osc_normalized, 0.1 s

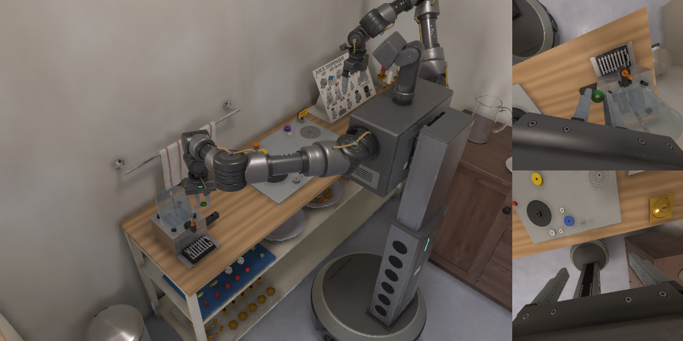R 372 -200 1177, 0 0 -100, 0 -100 0, 110. L 466 563 964, 0 -1 -100, 55 83 -1, 23. Base. Camera -489 1159 2094, 55 -50 -66, -70 -72 -4

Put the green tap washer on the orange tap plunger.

[0.000, 0.000, 0.000, 0.000, 0.000, 0.000, -1.00, 0.002, 0.087, 0.022, 0.000, 0.001, 0.072, 0.68, 0.000, 0.000, 0.000]
